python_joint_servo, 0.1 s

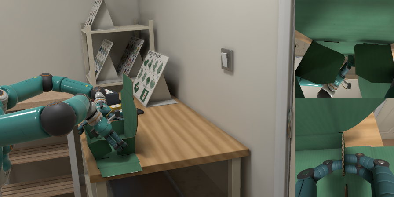R joints 121 63 -84 119 -117 78 -1, 573 -104 36, 60 1 -80, -1 -100 -2, 0, tips 0 -9 129, 12 6 131, -12 6 130. L joints 99 78 -75 97 -26 51 12, 531 104 42, -3 -88 -48, 100 -3 -1, 126, tips 0 102 126, 12 -102 129, -12 -105 126. Torso joints 371. Base. Camera 389 -1341 539, 22 94 -25, 97 -24 -6
right.servo_j([2.117, 1.094, -1.460, 2.070, -2.045, 1.357, -0.014])
right.gripper.move(0.000)
right.move_thumb(0.000, -0.009, 0.129)
right.move_index(0.012, 0.006, 0.131)
right.move_middle(-0.012, 0.006, 0.130)
left.servo_j([1.725, 1.365, -1.306, 1.691, -0.460, 0.885, 0.210])
left.gripper.move(0.126)
left.move_thumb(0.000, 0.102, 0.126)
left.move_index(0.012, -0.102, 0.129)
left.move_middle(-0.012, -0.105, 0.126)
torso.move(0.371)
base.move(0.000, 0.000, 0.000)

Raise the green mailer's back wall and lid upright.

right.servo_j([2.113, 1.089, -1.465, 2.062, -2.043, 1.353, -0.021])
right.move_thumb(0.000, -0.003, 0.126)
right.move_index(0.012, -0.001, 0.127)
right.move_middle(-0.012, 0.000, 0.127)
left.servo_j([1.726, 1.365, -1.307, 1.696, -0.463, 0.871, 0.216])
left.move_thumb(0.000, 0.093, 0.133)
left.move_index(0.012, -0.093, 0.134)
left.move_middle(-0.012, -0.103, 0.129)
